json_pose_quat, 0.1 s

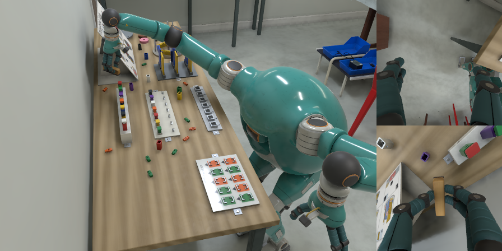R 518 -569 920, 5 -13 -99, 81 58 -3, 14, tips 0 -15 145, 12 15 146, -12 15 146. L 375 494 915, -1 0 -100, 0 -100 0, 126, tips 0 75 145, 12 -74 147, -12 -74 147. Base. Camera 883 767 1640, -38 -69 -61, -87 49 0
{"right": {"position": [0.518, -0.569, 0.920], "rotation": [0.053, 0.456, 0.887, -0.044], "gripper": 0.014, "thumb": [0.000, -0.015, 0.145], "index": [0.012, 0.015, 0.146], "middle": [-0.012, 0.015, 0.146]}, "left": {"position": [0.375, 0.494, 0.915], "rotation": [0.002, -1.000, -0.001, 0.004], "gripper": 0.126, "thumb": [0.000, 0.075, 0.145], "index": [0.012, -0.074, 0.147], "middle": [-0.012, -0.074, 0.147]}, "base": [0.000, 0.000, 0.000]}

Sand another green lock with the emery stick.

{"right": {"position": [0.473, -0.549, 0.924], "rotation": [0.053, 0.464, 0.883, -0.040], "gripper": 0.000, "thumb": [0.000, 0.009, 0.134], "index": [0.012, -0.005, 0.137], "middle": [-0.012, -0.004, 0.137]}}
